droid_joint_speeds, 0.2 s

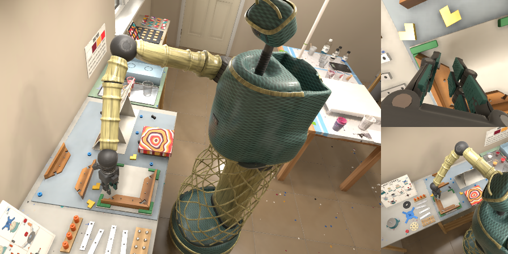R joints 106 8 39 97 105 42 -47, 703 20 894, 0 -1 -100, -85 -52 0, 26. Torso joints 821. Base. Camera 761 792 2067, -35 -64 -68, -93 34 16

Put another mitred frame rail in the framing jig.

[0.04, 0.22, -0.18, -0.20, 0.32, -0.04, 0.85, 0.76, -0.008, 0.000, 0.000, 0.00]
